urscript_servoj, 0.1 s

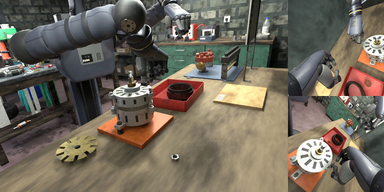R joints 94 13 -82 51 123 -90 -75, 588 -15 169, 0 0 -100, -44 90 0, 6, tips 17 32 106, 18 62 108, 6 44 74, -10 41 66, -21 39 60. L joints 135 51 -112 112 94 -66 46, 514 182 273, 1 0 -100, -97 26 -1, 6, tips 18 -32 106, 18 -62 108, 7 -44 74, -10 -40 66, -21 -39 60. Torso joints 607. Camera 1002 -344 345, -75 55 -37, 62 78 -9
servoj([1.6403, 0.2182, -1.4238, 0.8877, 2.1495, -1.5786, -1.3011]) # right
rq_move(239) # right
set_thumb([0.017, 0.032, 0.106]) # right
set_index([0.018, 0.062, 0.108]) # right
set_middle([0.006, 0.044, 0.074]) # right
set_ring([-0.010, 0.041, 0.066]) # right
set_little([-0.021, 0.039, 0.060]) # right
servoj([2.3591, 0.8968, -1.9576, 1.9605, 1.6432, -1.1527, 0.8068]) # left
rq_move(239) # left
set_thumb([0.018, -0.032, 0.106]) # left
set_index([0.018, -0.062, 0.108]) # left
set_middle([0.007, -0.044, 0.074]) # left
set_ring([-0.010, -0.040, 0.066]) # left
set_little([-0.021, -0.039, 0.060]) # left
set_torso([0.607])

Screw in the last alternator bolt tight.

servoj([1.6350, 0.2196, -1.4241, 0.8913, 2.1463, -1.5737, -1.3010]) # right
set_middle([0.006, 0.043, 0.074]) # right
set_little([-0.021, 0.039, 0.059]) # right
rq_move(240) # left
set_thumb([0.018, -0.032, 0.107]) # left
set_middle([0.007, -0.044, 0.073]) # left
